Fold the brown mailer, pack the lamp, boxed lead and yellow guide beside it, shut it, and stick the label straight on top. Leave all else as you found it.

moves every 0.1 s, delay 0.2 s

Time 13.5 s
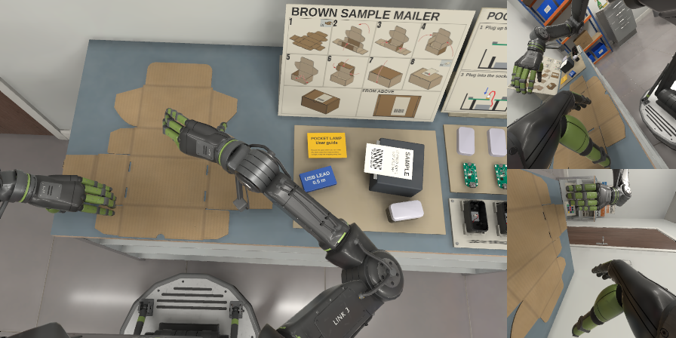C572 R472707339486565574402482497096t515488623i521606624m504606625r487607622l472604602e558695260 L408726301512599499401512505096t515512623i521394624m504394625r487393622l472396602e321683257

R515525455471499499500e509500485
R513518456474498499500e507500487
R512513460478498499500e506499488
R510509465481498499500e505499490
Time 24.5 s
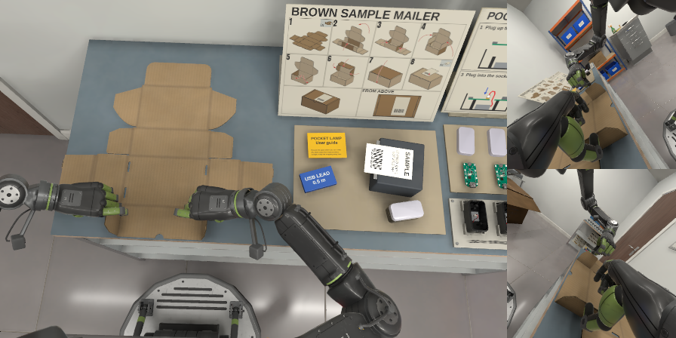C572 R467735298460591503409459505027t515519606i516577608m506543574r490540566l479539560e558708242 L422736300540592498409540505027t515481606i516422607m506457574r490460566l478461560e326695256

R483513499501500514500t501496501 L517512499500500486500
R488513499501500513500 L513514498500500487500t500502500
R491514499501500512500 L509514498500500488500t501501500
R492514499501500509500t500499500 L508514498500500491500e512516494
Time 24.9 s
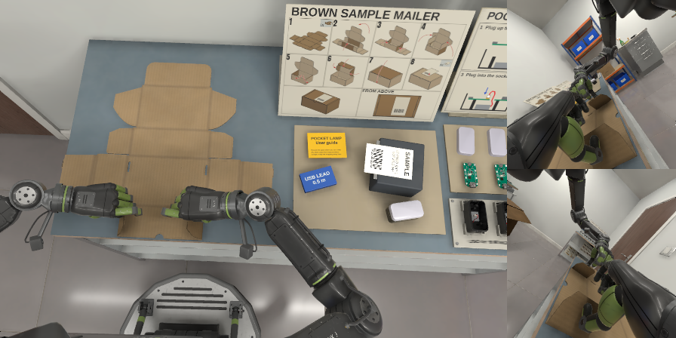C572 R458739298444583503417444505029t517516607i516577608m506543574r490540566l479539560e551716240 L431739300556583497417556505030t514484607i516422607m506457574r490460566l478461560e331704254

R492514499 L508514498
R494507500500500497500 L506507499500500503500t501500500
R498499500499500490500t499501499 L503498500500500511500
R500491502499500486500 L500490502500500515500t502500500
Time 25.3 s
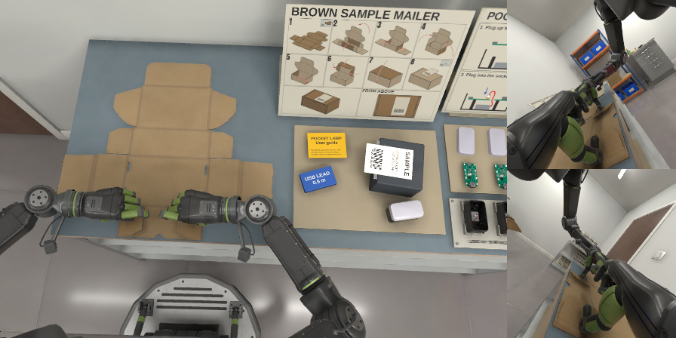C572 R454744299434575504425434504031t517514607i516577608m506543574r490540566l479539560e545722237 L435744299566575496425566505031t515485607i516422607m506457574r490460566l478461560e336711252

R504485503499500484500 L497485503501500516500t502500500
R512480505499500484500e515476523 L490480506501500515500
R521473509500500486500e517473521 L480473511501500514500t500499500
R526474518500500488500 L476474521501500512500
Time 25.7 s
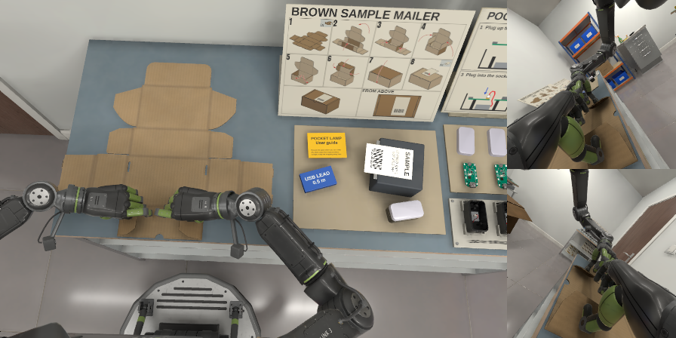C572 R455741299450587502413450505029t516516607i516577608m506543574r490540566l479539560e549716244 L435742300549587497413549505031t516485607i516422607m506457574r490460566l478461560e333703259

R526483530499500490500 L478483532500500510500
R524492539499500493500 L481492541500500508500e509490521
R521497543500500494500 L484497545500500506500e514493523
R520499543500500494500 L485500545500500506500e517495524
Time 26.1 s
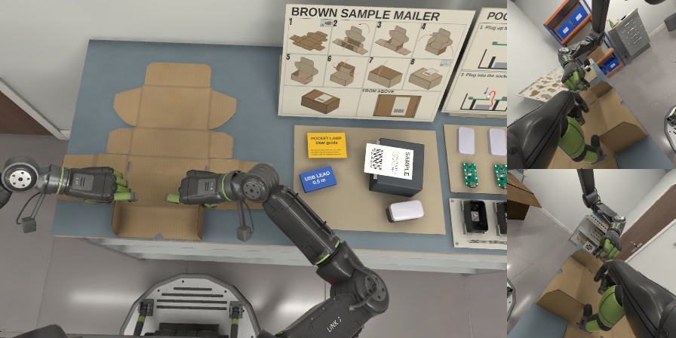C572 R466733308468595502405468505029t516516607i516577608m506543574r490540566l479539560e554706254 L425733310532595498405532506030t516484607i516422607m506457574r490460566l478461560e331694266

R519500542500500494500 L486500544501500506500
R519503542500500494500 L486504544501500506500
R518509542500500493500 L487509543501500507500
R516516539500500493500 L488516540501500507500
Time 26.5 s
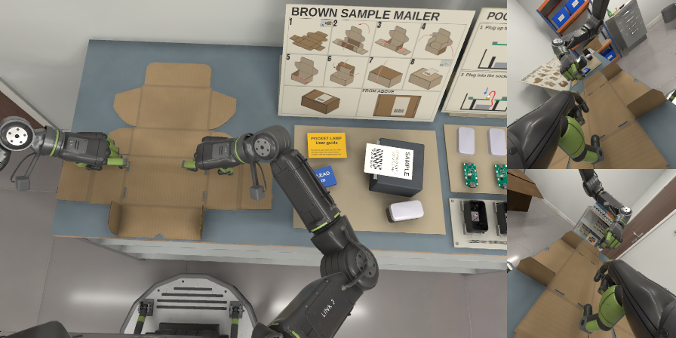C572 R475733327476597501403476505029t516516607i516577608m506543574r490540566l479539560e548702265 L418733330523597498403523506030t516484607i516422607m506457574r490460566l478461560e339691276

R514522535501500493500 L489522536501500506500
R511526525501501495500 L493526525501500505500
R505528512 L497528513
R502521503501500499500 L499522504
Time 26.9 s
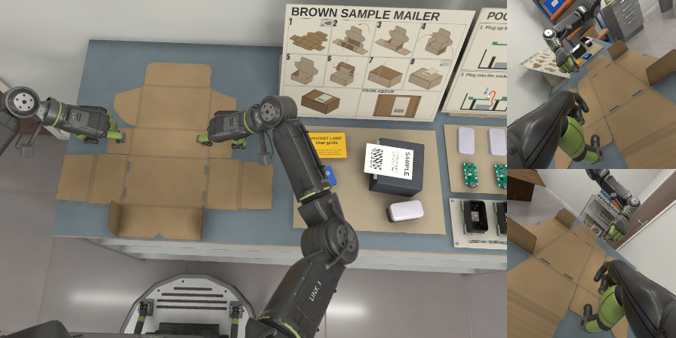C572 R483740345486599500401486505029t516516607i516577608m506543574r490540566l479539560e538698277 L412740349514599498401514506030t516484607i516422607m506457574r490460566l478461560e351690287

R501510499 L500510499
hold
R499499499
hold
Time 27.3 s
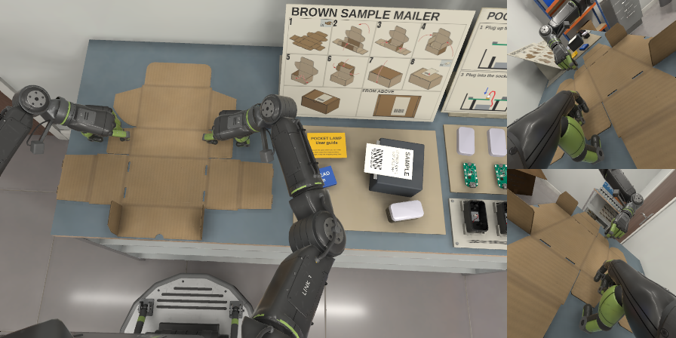C572 R485749349488599500401488505029t516516607i516577608m506543574r490540566l479539560e534700279 L411749353512599499401512506030t516484607i516422607m506457574r490460566l478461560e357693289

hold
R500503499 L500504499
R500507499 L501508499
R499508499 L502508499
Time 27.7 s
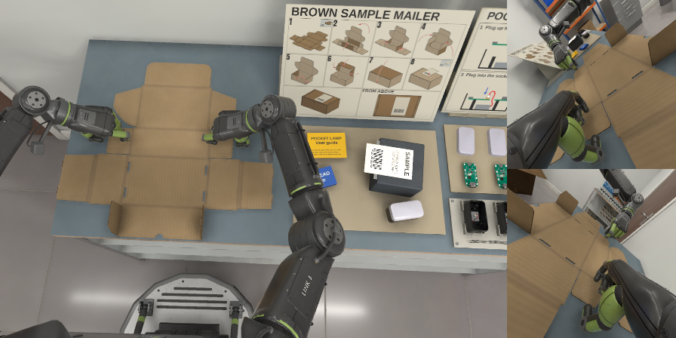C572 R484749349488599501401488505029t516516607i516577608m506543574r490540566l479539560e534700279 L411749353512599499401512506030t516484607i516422607m506457574r490460566l478461560e357693289

R499506499 L502506499500499500500
R499503498
Lt499500500
R500501499
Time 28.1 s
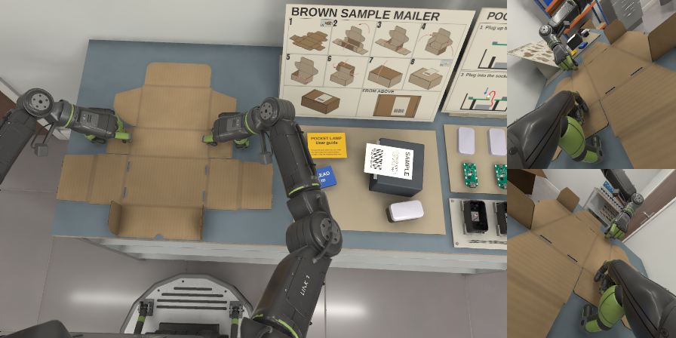C572 R484753349488599501401488505029t516516607i516577608m506543574r490540566l479539560e532701279 L412752353512599499401512506030t517484607i516422607m506457574r490460566l478461560e359694289

hold
L501502499
R498501499 L502502499
R497501499 L504502498
R496501499 L505502498
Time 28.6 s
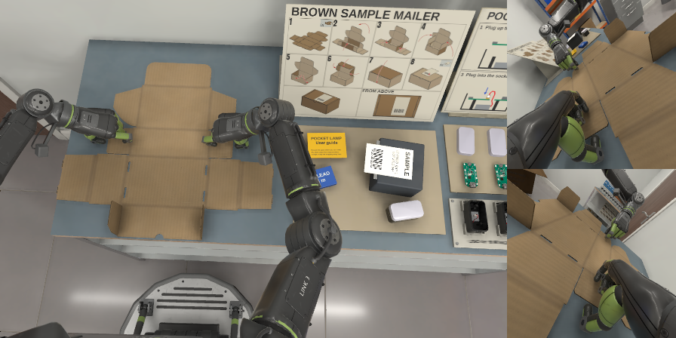C572 R484753349488599501401488506029t516516607i516577608m506543574r490540566l479539560e532701279 L412752353512599500401512505030t516484607i516422607m506457574r490460566l478461560e359694289

R495501499 L505502498
R494501499 L505502498e503498503
R495502499t501500500 L505501498
hold
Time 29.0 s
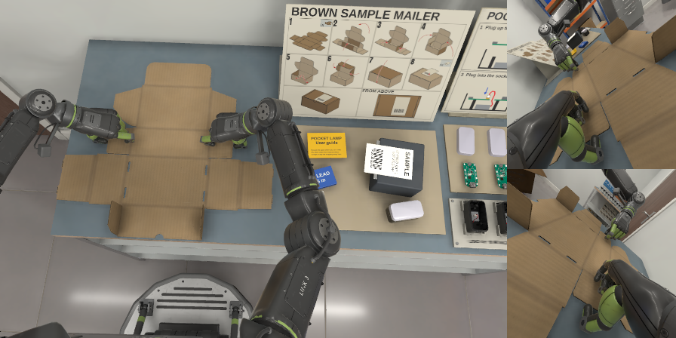C572 R482753349489599501401489506029t516516607i516577608m506543574r490540566l479539560e532701279 L413752353511599500401511505030t516484607i516422607m506457574r490460566l478461560e359694289

L503502498
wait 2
R497499498500500505500t500501500 L503503498500501503500
R497495498500500509500 L504503498500501506500
R498492498500500511500 L504503498500500504500
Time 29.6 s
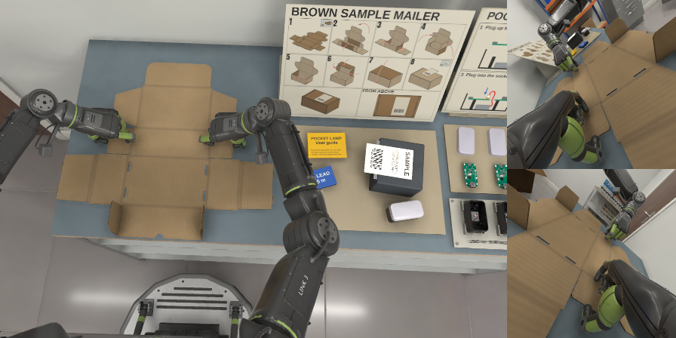C572 R482752349488599501401488506030t516515607i516577608m506543574r490540566l479539560e531701279 L414752353511599500401511505030t516485607i516422607m506457574r490460566l478461560e359693289

R498489499501500512500t499502499 L503502498500500501500t500499499
R497487499501500512500 Lt499498499
R496488499501500512500
R494489499
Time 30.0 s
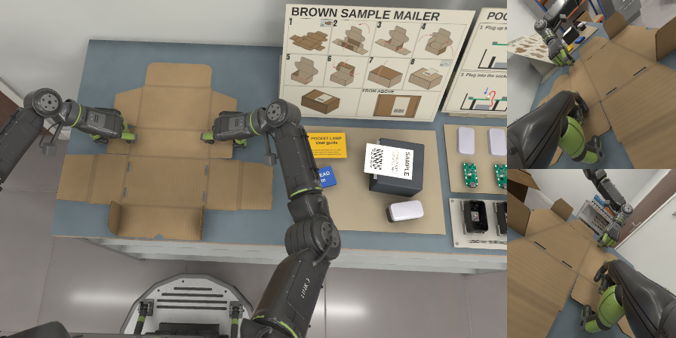C572 R482749349473596502404473506031t517515608i516577608m506543574r490540566l479539560e532702278 L414753353505600500400505505031t516485607i516422607m506457574r490460566l478461560e360692290

R493490499500499503500t499503498
R492490499t499504498 Lt499498499
R491492499
R494495499 L502501498500500496500
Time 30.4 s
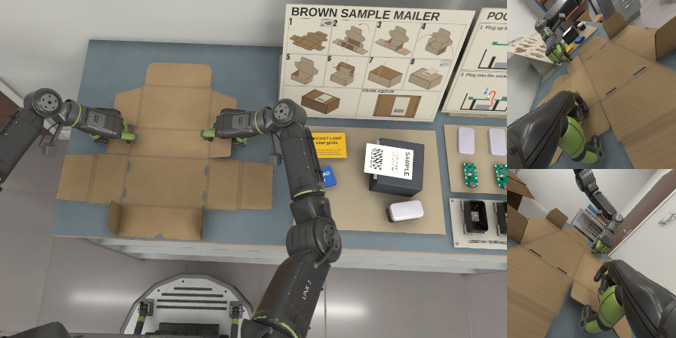C572 R481745349465594502407465506030t516515607i516577608m506543574r490540566l479539560e533703277 L414753353505600500400505505030t516485607i516422607m506457574r490460566l478461560e360692290

R495498499 L502499498499500491500
L502494498499501487500
L503489498499501485500
L503485498499500484500t500498499
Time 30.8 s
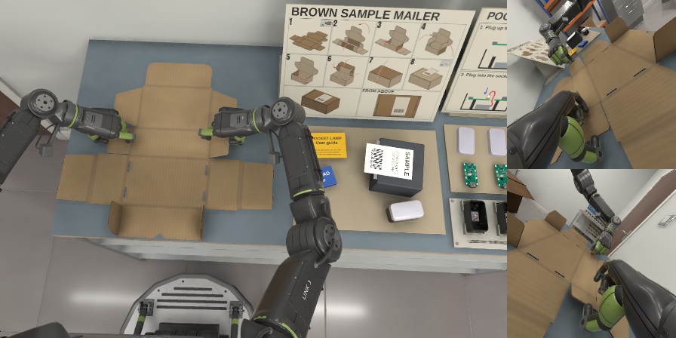C572 R480743349465594502407465506028t516517607i516577608m506543574r490540566l479539560e533703277 L414752353513599499401513505030t516484607i516422607m506457574r490460566l478461560e359693289

L504484498500500484500
Rt499501500 L507484498500501489500
L510485498t500497498
L509490498
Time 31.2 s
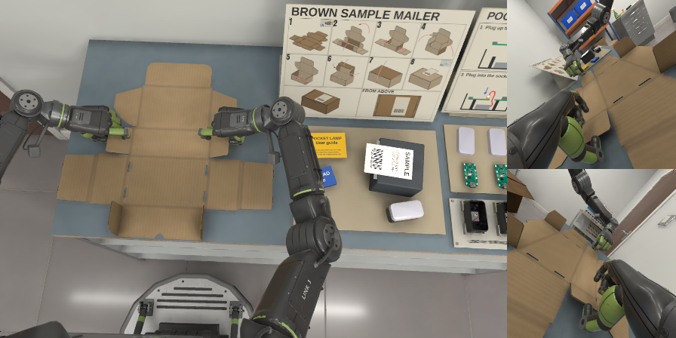C572 R480743349465594502406465506029t516517607i516577608m506543574r490540566l479539560e533703277 L414747353534594499406534505031t516485607i516422607m506457574r490460566l478461560e358696287

hold
hold
Rt500500499
R495499499 L505498498
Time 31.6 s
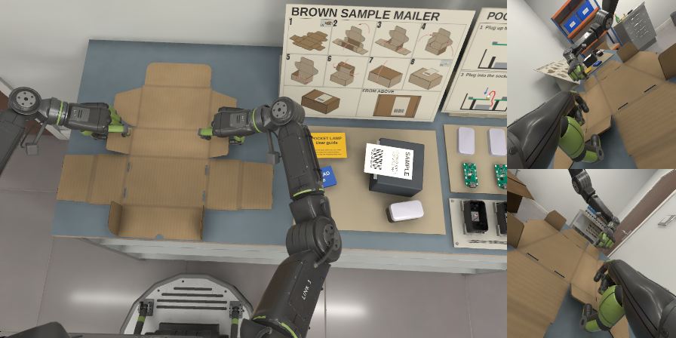C572 R480743349465594502407465506029t516517607i516577608m506543574r490540566l479539560e533703277 L416743353535594498407535505029t516483606i516422607m506457574r490460566l478461560e358696287

R491493499500500502500e500497502 L510492498500500499500
R486486499500500503500 L514486498500500498500t499499500
R482485499500499503500 L518486497499500497500t499500500
R480488500501499503500 L520488497499500496500
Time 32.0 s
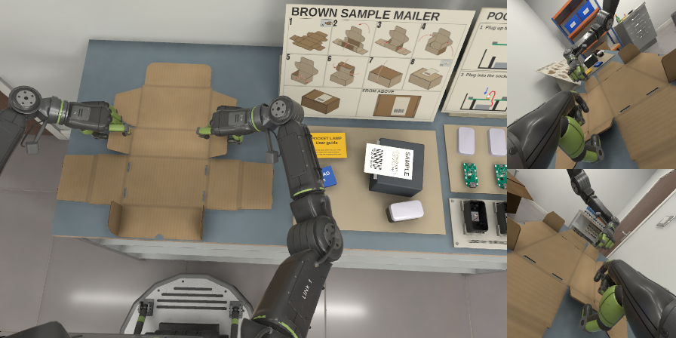C572 R478741349464593502407464506029t516516607i516577608m506543574r490540566l479539560e533702277 L417741353536593498407536505028t516483606i516422607m506457574r490460566l478461560e358695287

R478491500501500504500 L521491498500500495500
R477494500500500506500t500499500 L522494498500500494500t500501500
R478498499500500509500 L522498497500500491500e511506503
R479503499501500512500 L521503497500500488500
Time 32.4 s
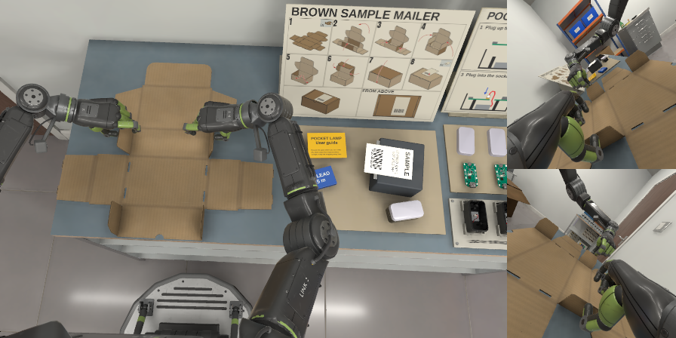C572 R470736350459591503409459505028t516517606i516577608m506543574r490540566l479539560e531702278 L426736352541591498409541505029t515483606i516422607m506457574r490460566l478461560e359696288

R482509499501500513500t500499500 L517509497499500487500
R486513499501500513500 L515513497499500487500t501501500
R490514499501500513500 L511514498500500488500
R492513500501500511500 L508514499500500489500
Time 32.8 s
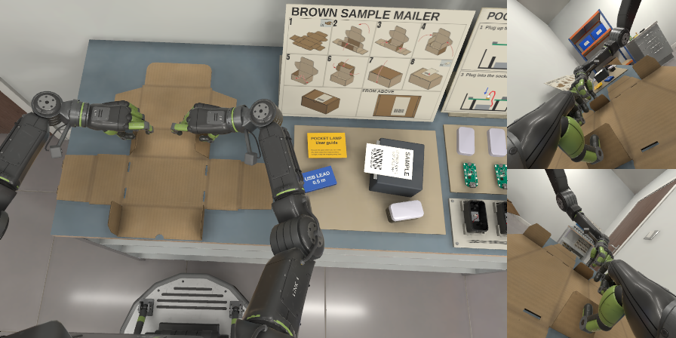C572 R461739350444583503417444505029t516516607i516577608m506543574r490540566l479539560e525706279 L435738351557582496418557505029t515483607i516422607m506457574r490460566l478461560e365700288

R492514499500500507500 L508514498500500493500
R492512499500500501500 L508512498500500499500
R496501498500500492500 L504501498500500508500t500501500
R499493497499500485500 L501493497500500515500
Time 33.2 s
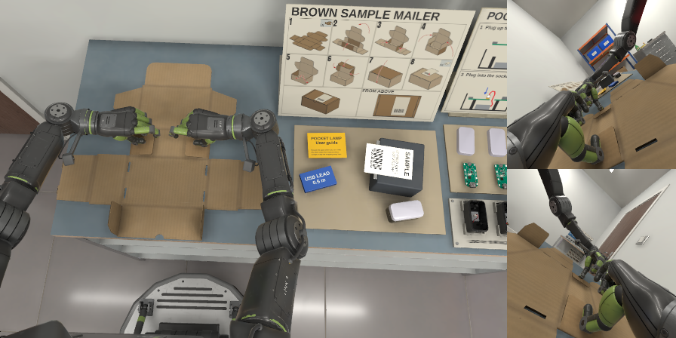C572 R457744350433574504426433505030t516516607i516577608m506543574r490540566l479539560e517709279 L439744351567574496426567504030t516484607i516422607m506457574r490460566l478461560e374704288

R504485497499500483500t501500500 L496484497501500517500
R509479494499500483500 L490479495501500517500
R519474487499500485500e531485497 L480474489501500516500e467479499
R530472480500500486500 L469471483501500514500e460477494
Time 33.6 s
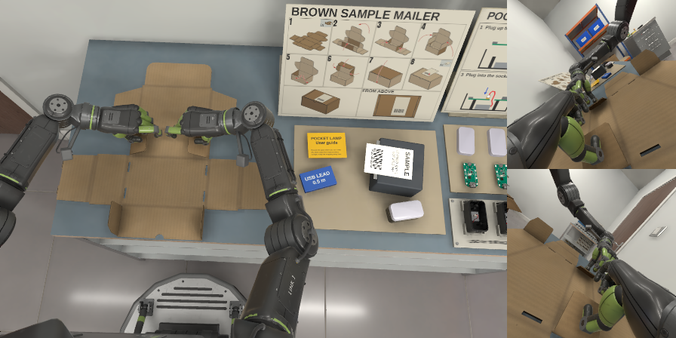C572 R458741350452588502413452505029t516516607i516577608m506543574r490540566l479539560e522707279 L437741351548587497413548505030t516484607i516422607m506457574r490460566l478461560e367701288

R536478474500500489500 L462478477501500510500t500499500e459483486
R539489470499500492500 L459489474500500508500e461489480
R541500469499500494500 L456500474500500507500e465493478
R542506471499500494500 L455506475500501506500e469494476
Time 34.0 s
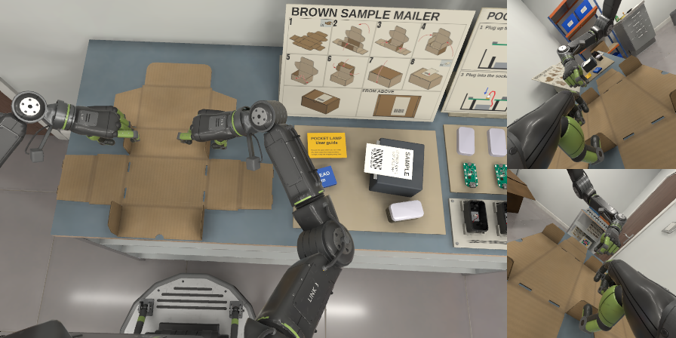C572 R472732340470595502405470505030t516516607i516577608m506543574r490540566l479539560e538701275 L422732343531595499405531505030t516484607i516422607m506457574r490460566l478461560e350693284

R543511473499500493500 L455511477500501506500
R544514474499500493500 L455515479500500507500
R544517478499499494500 L454518483500500507500
R542520483499499494500 L456520488500500507500
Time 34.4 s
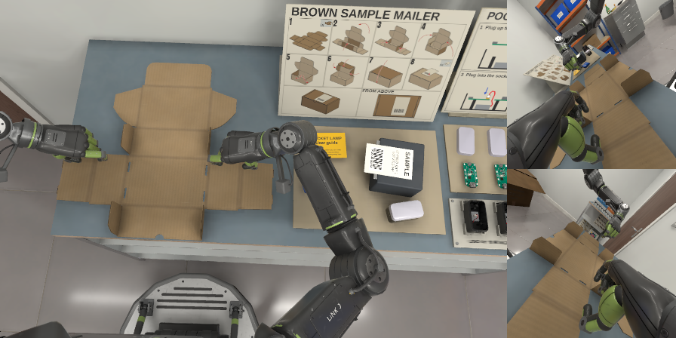C572 R491736328480598502402480506030t516516607i516577608m506543574r490540566l479539560e553700262 L402736333521598499402521506029t516484607i516422607m506457574r490460566l478461560e335690273

R532526490500500495500 L467525493500500505500
R519528495500500497500 L481527497
R509518497 L492518499500500501500
hold
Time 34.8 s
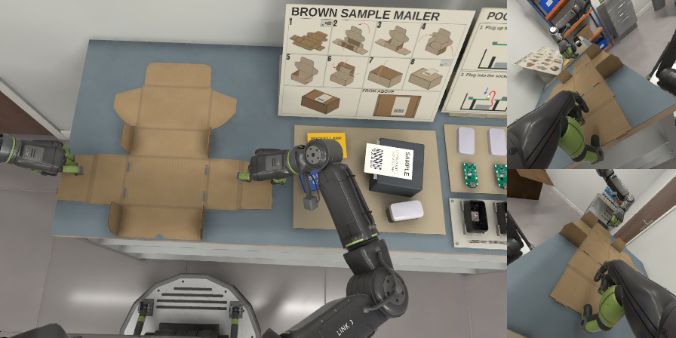C572 R507746321487599501401487506030t516516607i516577608m506543574r490540566l479539560e560698252 L385746328513599500401513506029t516484607i516422607m506457574r490460566l478461560e328689265

R500499499
hold
hold
L500499499
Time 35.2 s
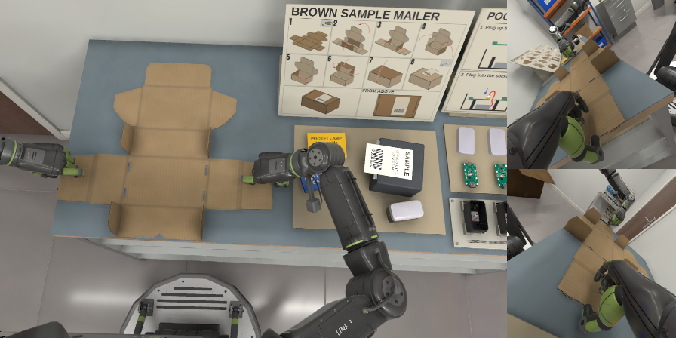C572 R509749321488599501401488506030t516516607i516577608m506543574r490540566l479539560e560699251 L384749328512599500401512506029t516484607i516422607m506457574r490460566l478461560e329690265

R500502500 L499502499
R502507500 L497506499
R502509499 L498508499
R499507499 L501507499
R498504499 L502505499
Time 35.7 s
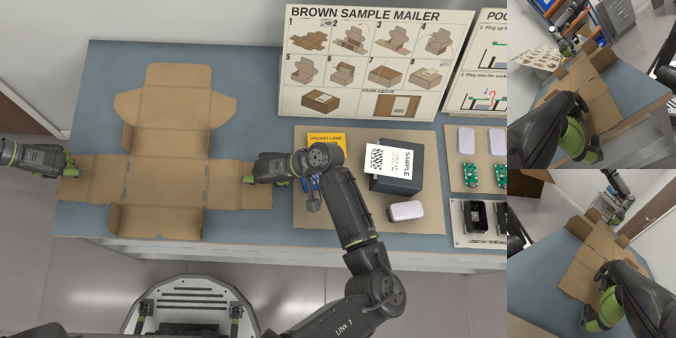C572 R509751321488599501401488506030t516516607i516577608m506543574r490540566l479539560e559700252 L383751328512599500401512506029t516484607i516422607m506457574r490460566l478461560e329691265

Le501498504
hold
hold
hold
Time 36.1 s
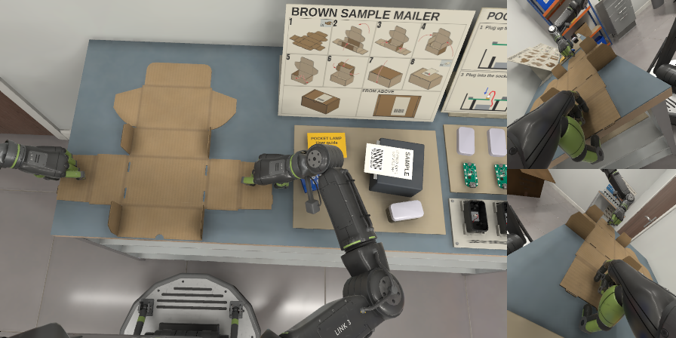C572 R509753321488599501401488506030t516516607i516577608m506543574r490540566l479539560e559701252 L384753328512599500401512506029t516484607i516422607m506457574r490460566l478461560e330692265

R500502499 L500497500
L500496500
L500496499
Rt499500500 L500498499
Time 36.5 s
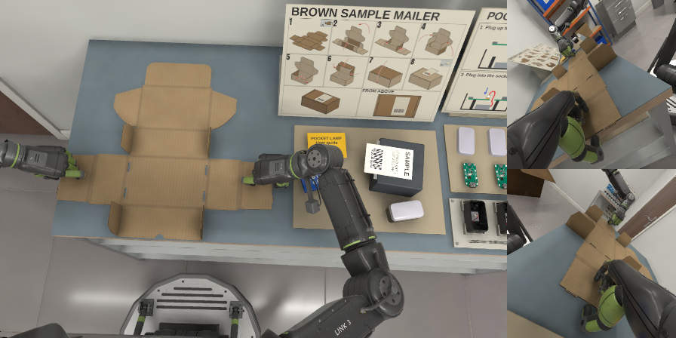C572 R509753321488599501401488506029t516516607i516577608m506543574r490540566l479539560e559701252 L384753328512599500401512506029t516484607i516422607m506457574r490460566l478461560e330692265

hold
L500499499499501500500
hold
L501499500500500500500
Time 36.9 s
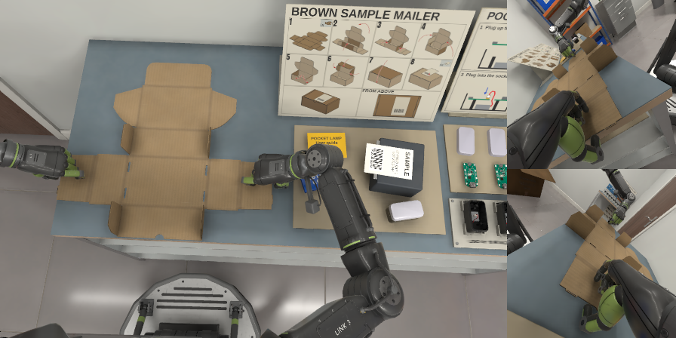C572 R509753321488599501401488506029t516516607i516577608m506543574r490540566l479539560e559701252 L383752328512599499401512506029t516484607i516422607m506457574r490460566l478461560e330691265

R499502499
R498502499 L502500499
R496502499 L503500499
R495502499 L504499499
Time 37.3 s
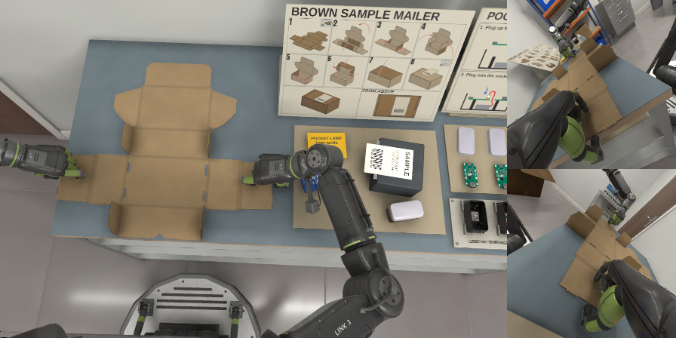C572 R509753321488599501401488506029t516516607i516577608m506543574r490540566l479539560e559701252 L384752328512599499401512506029t516484607i516422607m506457574r490460566l478461560e330691266

R495502499 L504499499
R495502499 L504499499
R495502498t500501500 L504499499
R495502498 L504499499
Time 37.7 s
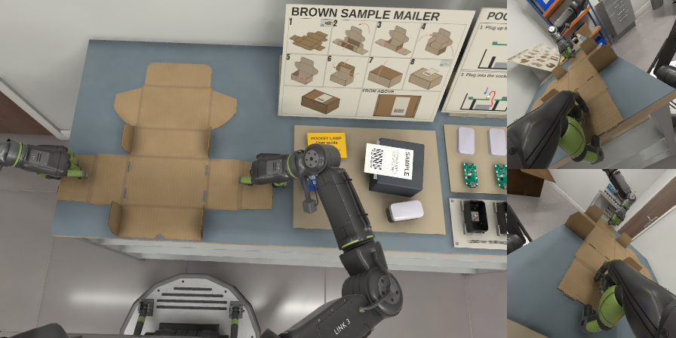C572 R507753322489599501401488506030t515516607i516577608m506543574r490540566l479539560e558701252 L385752328512599499401512506030t516484607i516422607m506457574r490460566l478461560e330692266

Lt500499499
hold
hold
R496499498500499504500t500503499 L503500498500500504500
R497496498500500508500 L504501498500500507500t499498499
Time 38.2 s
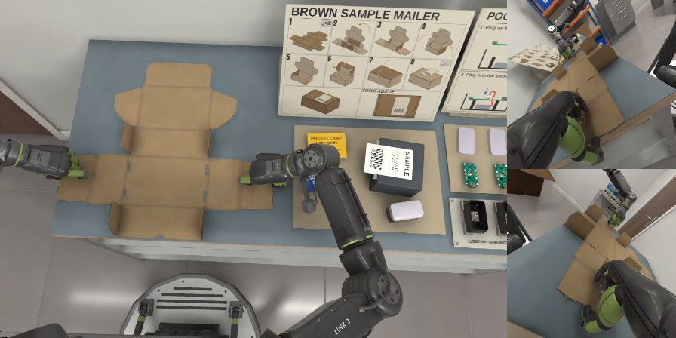C572 R507753322489599501401489506031t516515607i516577608m506543574r490540566l479539560e558701252 L386752328512599499401512506031t516485607i516422607m506457574r490460566l478461560e330692266

R497493498500500511500
R497490499501500512500t500504498 Lt499497499
R497488499501499513500
R497488499501499512500 L503500499t499496498
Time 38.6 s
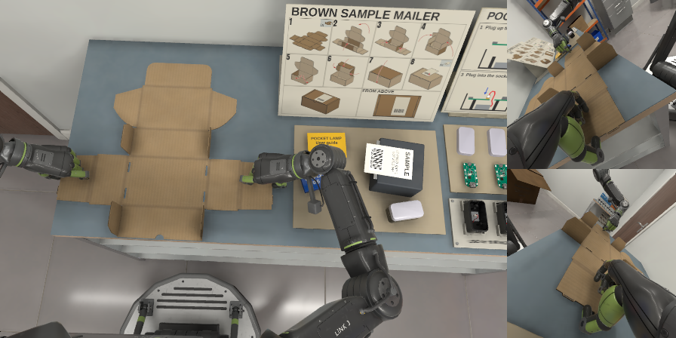C572 R507751321478597501403478506031t516514608i516577608m506543574r490540566l479539560e558702251 L385753328505600499400505506031t516486607i516422607m506457574r490460566l478461560e330691266

R495489499500500508500t499505498
R494489499
R493489499
R494487499t499503499 Lt499496498
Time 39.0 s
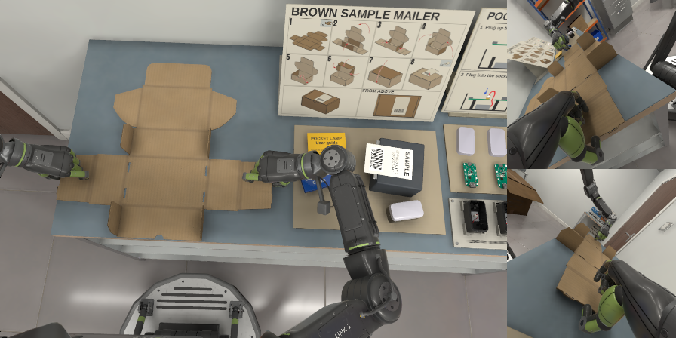C572 R507746321465594502407465506029t516516607i516577608m506543574r490540566l479539560e558703250 L385753328505600499400505506030t516485607i516422607m506457574r490460566l478461560e330691266

R491479499t499502499e504492503
R489474500 L504499499
R492481500t499501499 L504498499500500496500
Rt499500500 L503496499500500492500
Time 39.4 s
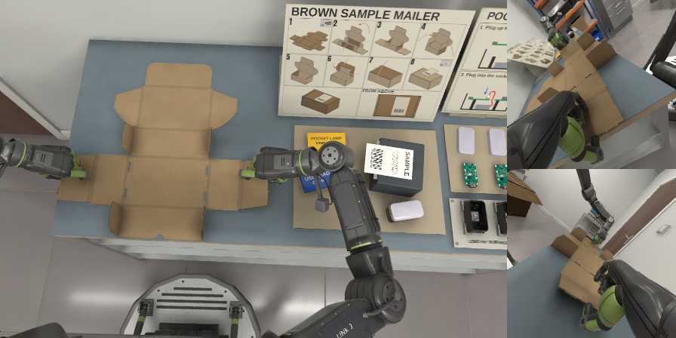C572 R504739322465594502407465506027t516518606i516577608m506543574r490540566l479539560e560701250 L385753328505600499400505506029t516483607i516422607m506457574r490460566l478461560e330691266

Rt500499500 L501491499500500488500t500499498
R499499498 L501487499500500486500
L501485499499501484500t500500499
Rt501499500 L501485499499500484500e500503499
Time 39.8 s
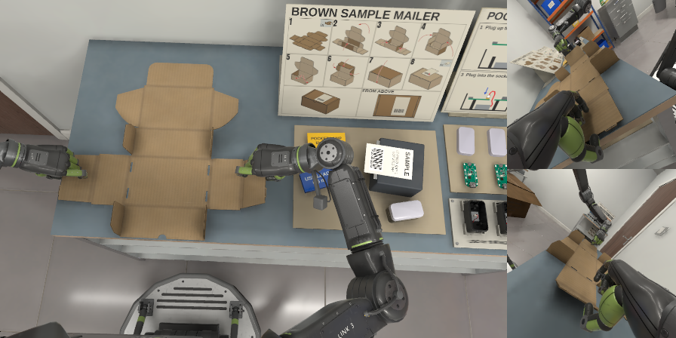C572 R503736322465594502407465506028t515518606i516577608m506543574r490540566l479539560e560699251 L386750328518598499402518505028t516482606i516422607m506457574r490460566l478461560e330692265

L502483500500500490500
Rt501499500 L504479499t500501499
L508472499
Rt500499500 L510470499t500501500
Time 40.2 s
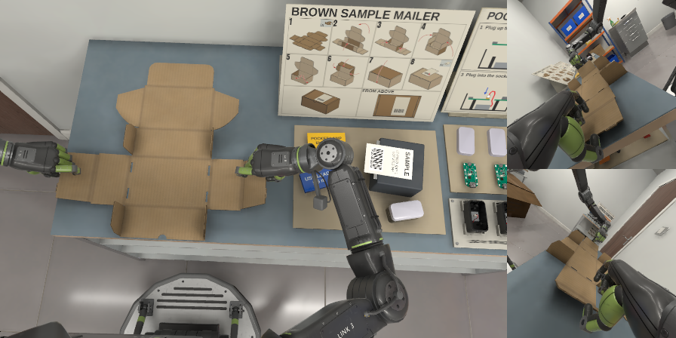C572 R503736322465593502407464506029t516517607i516577608m506543574r490540566l479539560e560700250 L387744328535594498407535505028t516482606i516422607m506457574r490460566l478461560e329693264

L506481499t500501500
L501493499
hold
Lt500501500
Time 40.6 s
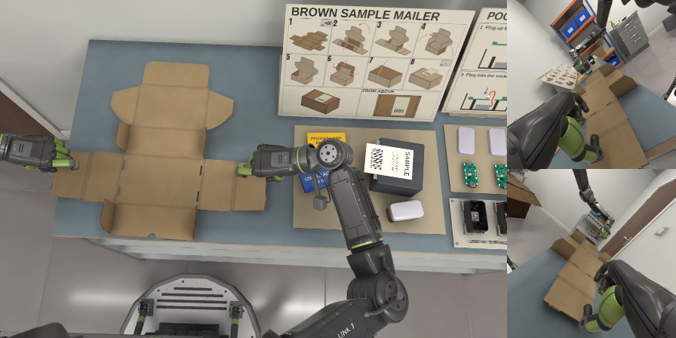C572 R503736321464593502407464506029t516516607i516577608m506543574r490540566l479539560e560700250 L390734328535594498407535506029t516483606i516422607m506457574r490460566l478461560e328690264

R500501499 L498502500
R499512497500501500500 L488514504500502500500
R498524494500503500500 L478527507500503500500
R499526495 L482528505
